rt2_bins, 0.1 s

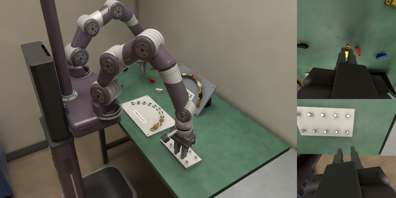R 249 -480 952, 0 0 -100, 22 -97 0, 26. L 482 223 932, 0 1 -100, 96 -27 0, 11. Base. Camera -243 -1032 1753, 42 69 -59, 86 -52 1

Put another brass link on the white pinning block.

0 128 128 128 128 128 128 186 121 106 128 129 128 139 254 128 128 128
